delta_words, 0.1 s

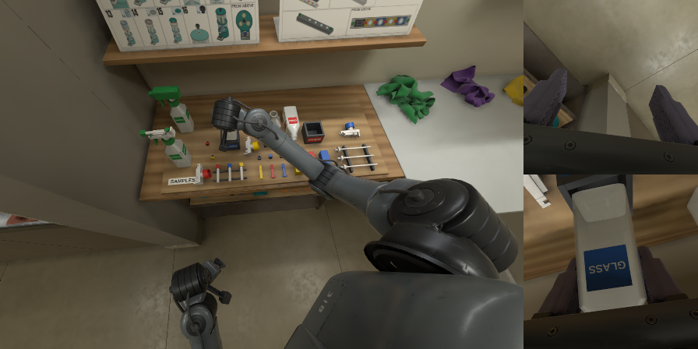R -120 545 479, -14 77 62, -99 -11 -9, 59. L -173 738 -34, 0 100 0, -64 0 -77, 94. Base. Head -50 65. Camera 1536, 0 90 43, 100 0 0

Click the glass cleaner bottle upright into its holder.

R right 1 down 6 tipaway 0 close 14 L right 1 B500500500
